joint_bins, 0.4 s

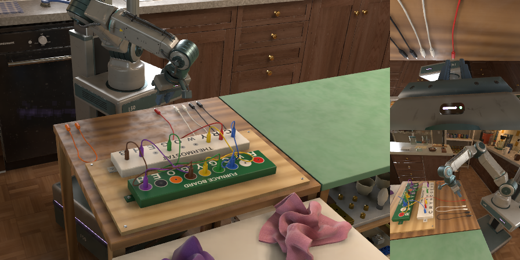R joints -112 -53 -103 101 -37 98 33, 425 -144 71, -49 10 -86, -20 -98 0, 22. Torso joints 412. Base. Camera 1477 -1138 770, -59 65 -49, 72 69 5

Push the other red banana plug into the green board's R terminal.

114 114 109 119 146 151 137 51 128 128 128 128
